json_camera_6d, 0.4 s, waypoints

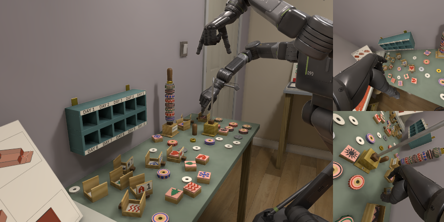R 226 -6 1391, -24 84 48, -65 23 -73, 35, tips 15 12 124, 15 81 126, 7 43 74, -10 40 66, -22 38 59. L 173 -219 891, 1 96 29, 99 -6 15, 72, tips 15 12 123, 15 -105 124, 6 -43 74, -10 -40 66, -21 -39 59. Base. Camera 499, -1 -96 -29
{"right": {"position": [0.226, -0.006, 1.391], "rotation": [0.724, 0.485, -0.491, -0.646, 0.227, -0.729], "gripper": 0.035, "thumb": [0.015, 0.012, 0.124], "index": [0.015, 0.081, 0.126], "middle": [0.007, 0.043, 0.074], "ring": [-0.010, 0.040, 0.066], "little": [-0.022, 0.038, 0.059]}, "left": {"position": [0.173, -0.219, 0.891], "rotation": [-0.158, -0.283, 0.946, 0.987, -0.056, 0.148], "gripper": 0.072, "thumb": [0.015, 0.012, 0.123], "index": [0.015, -0.105, 0.124], "middle": [0.006, -0.043, 0.074], "ring": [-0.010, -0.040, 0.066], "little": [-0.021, -0.039, 0.059]}, "base": [0.000, 0.000, 0.000]}

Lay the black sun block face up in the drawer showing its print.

{"right": {"position": [0.317, 0.008, 1.363], "rotation": [0.778, 0.508, -0.369, -0.542, 0.247, -0.803], "gripper": 0.035, "thumb": [0.015, 0.013, 0.124], "index": [0.015, 0.081, 0.126], "middle": [0.007, 0.044, 0.073], "ring": [-0.010, 0.040, 0.066], "little": [-0.021, 0.039, 0.060]}, "left": {"position": [0.173, -0.220, 0.891], "rotation": [-0.158, -0.283, 0.946, 0.987, -0.056, 0.148], "gripper": 0.072, "thumb": [0.015, 0.012, 0.123], "index": [0.016, -0.106, 0.124], "middle": [0.006, -0.043, 0.074], "ring": [-0.010, -0.040, 0.066], "little": [-0.021, -0.039, 0.059]}, "base": [0.000, 0.000, 0.000]}
